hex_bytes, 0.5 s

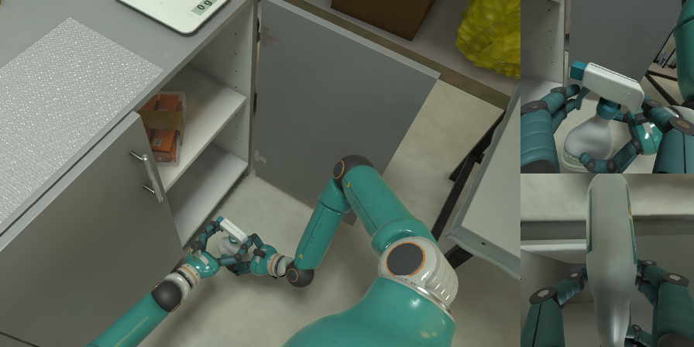R -24 1205 438, -73 51 45, -51 1 -86, 49, tips 0 -31 145, 12 36 146, -12 34 146. L -28 1081 432, 63 20 75, 77 -24 -59, 84, tips 0 53 145, 12 -46 147, -12 -50 146. Camera 1408, 4 87 50, 100 -4 0

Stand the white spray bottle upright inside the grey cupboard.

800800800800800800BAC80080080080080080080080080080080080080080080033D80083A8038007AF8048007A2802
